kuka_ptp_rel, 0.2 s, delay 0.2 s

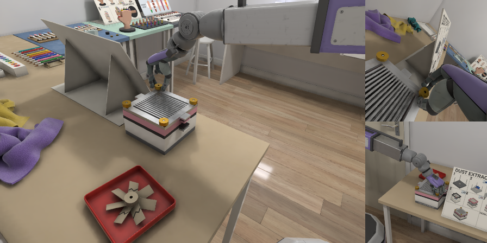R joints 4 80 166 3 -43 -5, 797 -25 878, 0 0 -100, 100 -1 0, 23, tips 15 27 122, 24 67 123, 7 64 123, -9 31 78, -18 32 70. Torso joints 695. Base. Camera 391 517 1216, 40 -71 -58, -85 -52 5

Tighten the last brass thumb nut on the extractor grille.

GRIP(18.9)
SET_thumb({thumb_x 0.0, thumb_y 1.9, thumb_z 0.0})
SET_index({index_x 0.1, index_y -0.5, index_z 0.1})
